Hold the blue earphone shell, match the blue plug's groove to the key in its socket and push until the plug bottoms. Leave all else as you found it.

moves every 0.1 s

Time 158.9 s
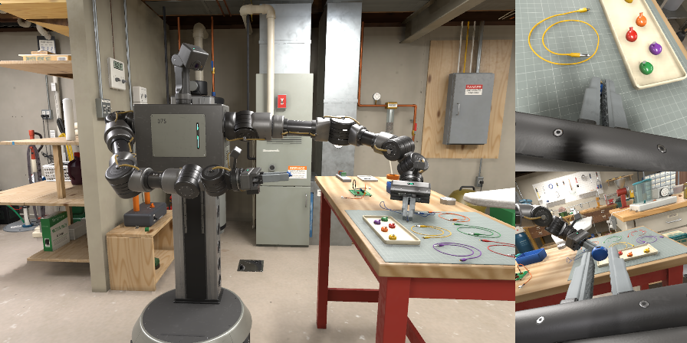C510 R525540478599491487487501401019e396548506 L612572477464560429411500545005e585510567

L500492500
L500488500
L500486500
L499490500
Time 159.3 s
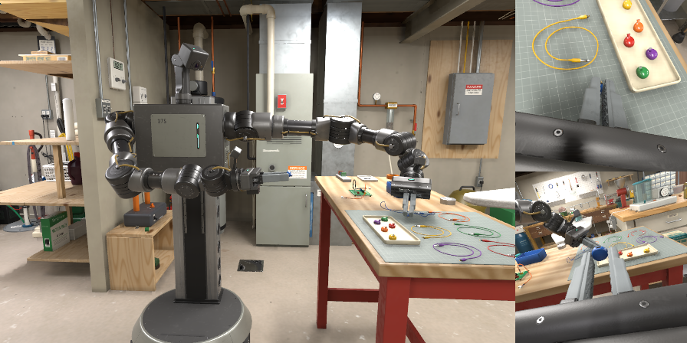C510 R525540478599491487487501401019e396548506 L613568477464560429411500545005e585510567

hold
hold
hold
R500501501499500500500 L493495501502497502500
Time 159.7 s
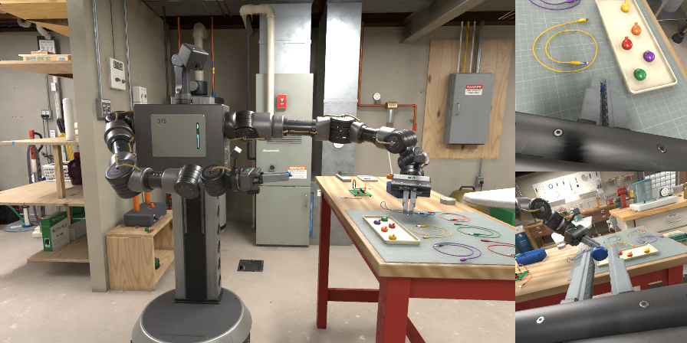C510 R525540478599491487487501401019e396548506 L612567477463560429411500545005e585509566

R499502502498500500500 L484489503506494505500
R499503503498500501500 L475483506509491508500
R499503504497500501500 L471481508511490509500
R499504504497499501500 L469481509512489510500
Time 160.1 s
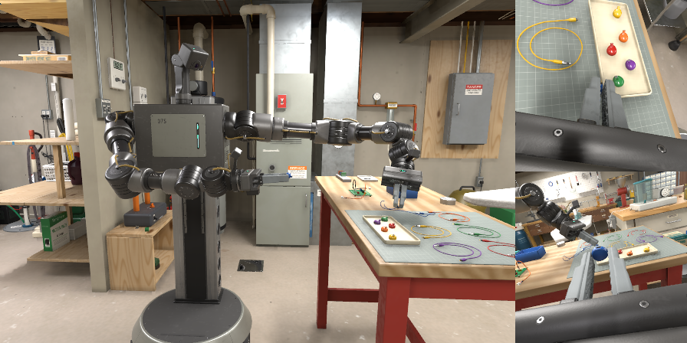C510 R525541479599492488487497401019e396548506 L604562479466564431407487534005e585514573

R500505505497499501500 L469483508513488510500
R500506505496499501500 L469484507513488510500
R500506506495500501500 L469485506512488510500e500500507
R499507506495500501500 L470487507512488511500
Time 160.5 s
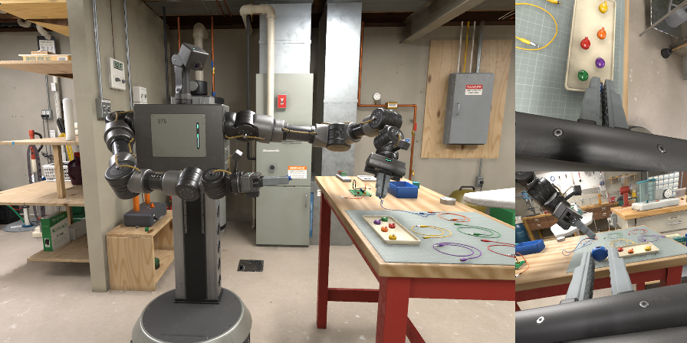C510 R525544481599493489488492401019e395549506 L592555482468571437406470514005e585518577

R499507507495499502500 L470489507513488511500
R499509507495499502500 L470489506512488511500e501494500
R500508506494499502500 L470490505512488510500
R499508506494500502500 L470492505513488510500
